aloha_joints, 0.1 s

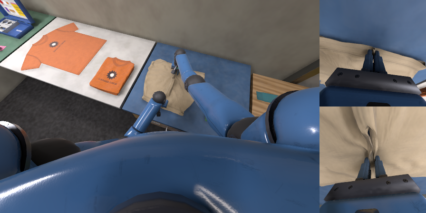R joints -1 48 32 -3 -73 27, 711 -222 816, 13 -5 -99, 43 90 1, 17. L joints -41 5 102 -3 -94 15, 414 -56 817, 21 -10 -97, 43 90 0, 8. Torso joints 674. Base. Head -6 67. Camera 86 -5 1575, 39 -4 -92, -11 -99 0
[-0.712, 0.082, 1.776, -0.058, -1.636, 0.262, 0.09, -0.009, 0.844, 0.565, -0.056, -1.278, 0.464, 0.19, 0.674, 0.000, 0.000, 0.000, -0.106, 1.174]

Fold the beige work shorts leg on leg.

[-0.711, 0.084, 1.766, -0.055, -1.632, 0.261, 0.07, -0.004, 0.854, 0.529, -0.064, -1.262, 0.461, 0.11, 0.673, 0.000, 0.000, 0.000, -0.106, 1.174]
